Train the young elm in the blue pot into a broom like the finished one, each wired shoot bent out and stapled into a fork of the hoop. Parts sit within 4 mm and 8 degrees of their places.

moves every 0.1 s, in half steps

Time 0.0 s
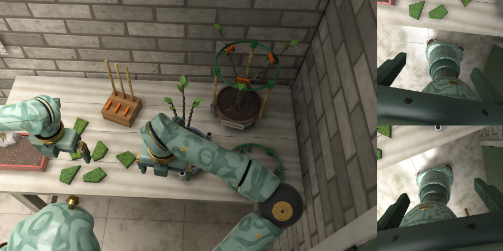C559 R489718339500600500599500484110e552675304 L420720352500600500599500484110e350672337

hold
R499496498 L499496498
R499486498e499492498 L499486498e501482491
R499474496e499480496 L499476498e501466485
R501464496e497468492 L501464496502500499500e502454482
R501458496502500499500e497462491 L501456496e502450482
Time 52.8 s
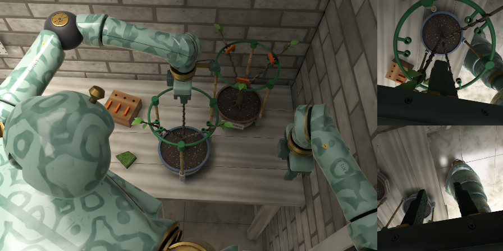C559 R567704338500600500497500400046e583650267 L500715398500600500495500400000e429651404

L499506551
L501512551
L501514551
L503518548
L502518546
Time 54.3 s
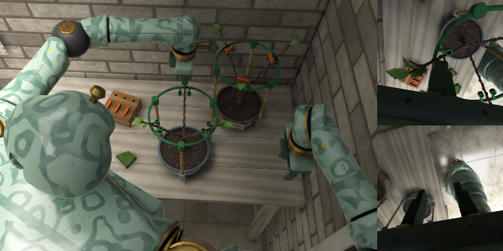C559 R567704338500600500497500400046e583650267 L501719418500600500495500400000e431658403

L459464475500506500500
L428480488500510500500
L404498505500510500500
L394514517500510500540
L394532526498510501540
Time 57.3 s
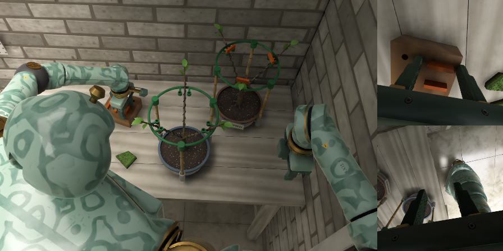C559 R567704338500600500497500400046e583650267 L442790436500600500464500407060e393695401

L499498498500500500460
L499500498500500500460
L500500500500500500460
L500500500500500500490
L500500500500500500490
L499500498500500500490
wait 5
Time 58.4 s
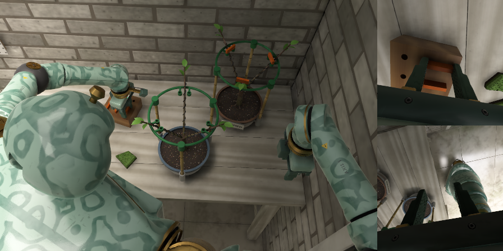C559 R567704338500600500497500400046e583650267 L442790435500600500464500407041e393695401

L500474500
L502446499
L508420493500502500500
L517408483500504500500
L526402478500506500500
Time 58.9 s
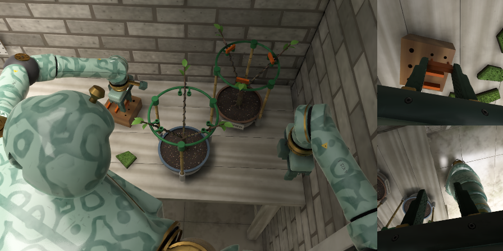C559 R567704338500600500497500400046e583650267 L444775434500600501463501407041e387688404

L535400472498506501500
L538400469498504501500e504448516
L539400467498504501500
L537402467499506503500
L537400467
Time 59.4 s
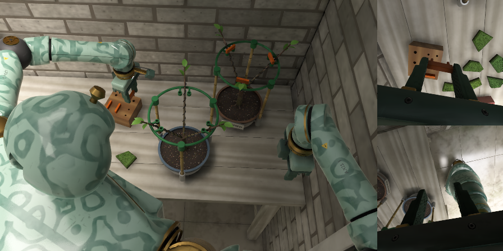C559 R567704338500600500497500400046e583650267 L454749426500600501459501409041e387675407

L539400467498504501500
L543402465500506500500
L546404464500506500500
L550408463498504501500
L559420457498504501500
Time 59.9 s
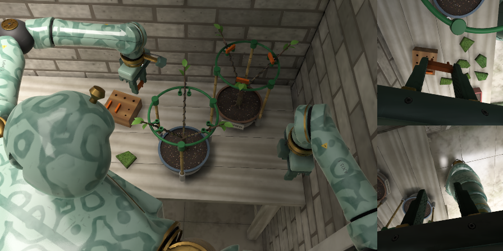C559 R567704338500600500497500400046e583650267 L465724417500600501455501411041e394661409

L568434452500506500500
L578458446500506500500
L587480441
L591498439500504500500
L593506441499504498500
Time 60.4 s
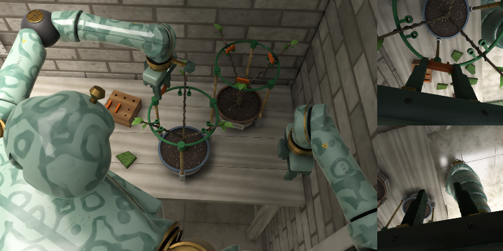C559 R567704338500600500497500400046e583650267 L487714403499600501451500413041e416654408

L593508441499504498500
L591508441499504498500
L591512439499504498500
L588516443499504498500
L570522453501504497500
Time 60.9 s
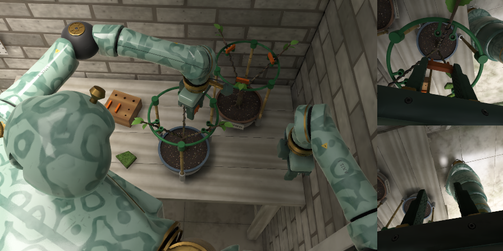C559 R567704338500600500497500400046e583650267 L511717387499600500448499414041e441656398

L550526467501504497500
L526518484
hold
hold
hold
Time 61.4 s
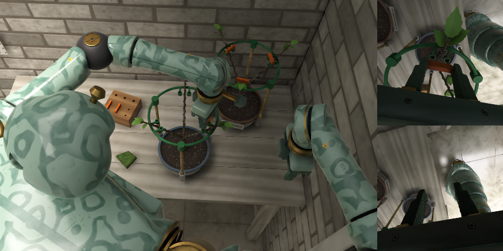C559 R567704338500600500497500400046e583650267 L518721383500600500447500415041e447659394

hold
hold
L498510501
L496518501
L496522501
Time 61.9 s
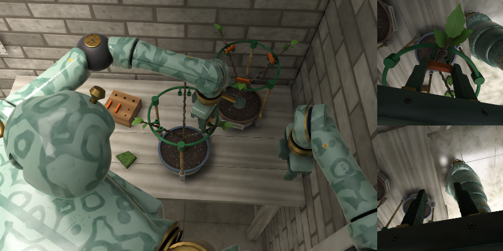C559 R567704338500600500497500400046e583650267 L518723383500600500447500415041e447660395

L498520501
L499518498
L499518498
hold
hold
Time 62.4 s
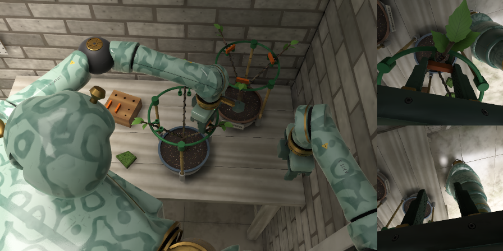C559 R567704338500600500497500400046e583650267 L518728383500600500447500415041e447663394

hold
hold
L500500500500502500517
hold
hold
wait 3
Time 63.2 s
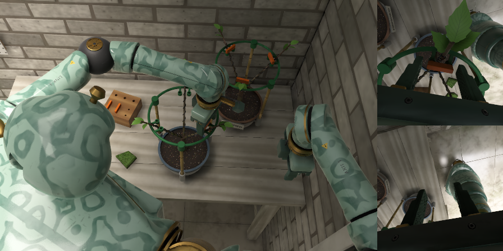C559 R567704338500600500497500400046e583650267 L518728383500600500446500416058e447663394

L497470499
L494442502
L477438513500498500500
L455452523500496500500
L430474541500494500500
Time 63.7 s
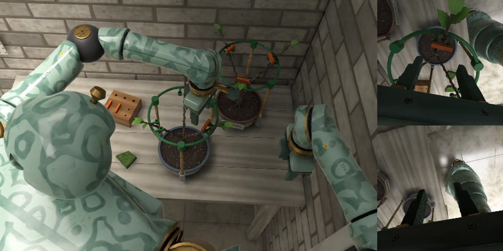C559 R567704338500600500497500400046e583650267 L511716387501600501448501415058e442656398

L412494551498494501503
L403504556498496501500
L403508555498496501500
L403508555501496502500
L403510555501494502500
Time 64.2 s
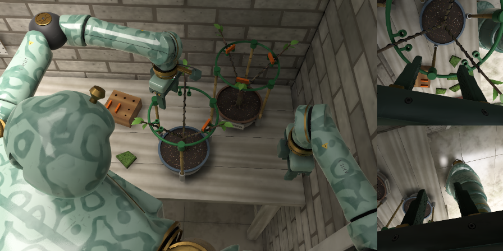C559 R567704338500600500497500400046e583650267 L486717401501600500451501413061e417656408

L403518556
L405528556498494501500
L414542555501494502500
L420556550501496502500
L430568547501496502500
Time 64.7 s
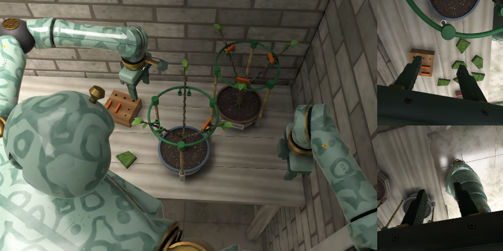C559 R567704338500600500497500400046e583650267 L463728415500600500455500410061e394662409

L439578543500494500500
L444584544500494500500
L446586543500496500500
L445586541502496499500
L445586541502494499500
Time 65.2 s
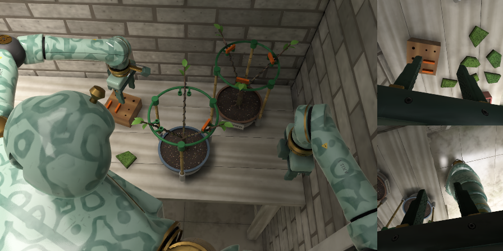C559 R567704338500600500497500400046e583650267 L448750427500600500459500409061e383674406

L445584541
L445584541500496500500e488530490
L447586541500494500500
L452586537502494499500
L467576527
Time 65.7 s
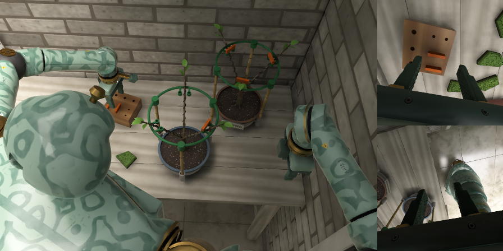C559 R567704338500600500497500400046e583650267 L434773437500600499464499407061e380684403

L482560515502498499500
L496534506
L500512500
hold
hold
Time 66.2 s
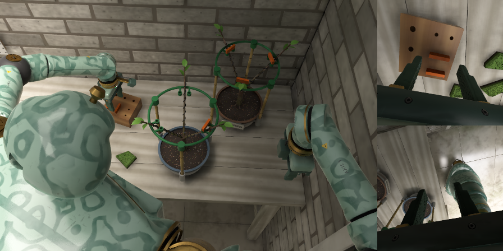C559 R567704338500600500497500400046e583650267 L433780439500600500464500407061e382689402

L500522500
L501544502501500502500
L500550500
L500542500
L498524501
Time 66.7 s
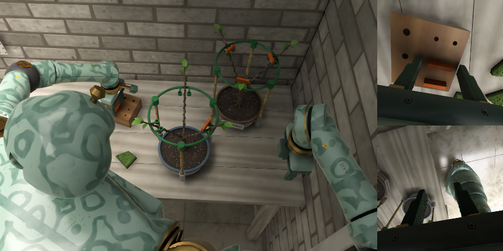C559 R567704338500600500497500400046e583650267 L433790439499600500464500407061e387694401

L499508498
hold
hold
hold
L500498500500500500460
L500498500500500500460
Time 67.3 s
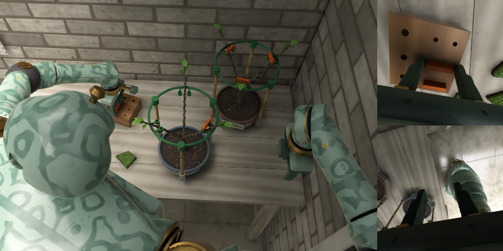C559 R567704338500600500497500400046e583650267 L433790439499600500464500407041e387695401

L500500500500500500460
L500500500500500500490
L500500500500500500490
L500500500500500500490
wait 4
L500472500
L501444497500498500500
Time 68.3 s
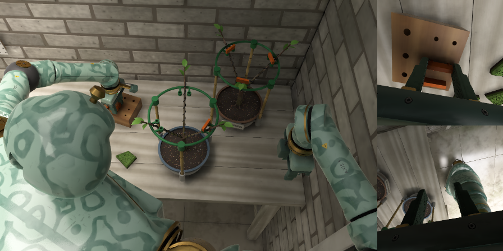C559 R567704338500600500497500400046e583650267 L433786439499600501464500407041e387694401

L509418488500488500500
L522408477500480500500e472446512
L533402467500478500500
L540404458498478501500
L545404454498478501500
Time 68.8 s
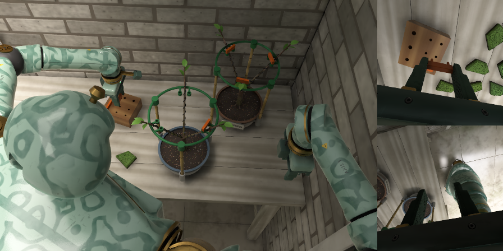C559 R567704338500600500497500400046e583650267 L441762431499600501481501402041e380681404

L545404454498478501500
L545404454498480501500
L546406456498480501500
L546404456498478501500
L545404454498478501500
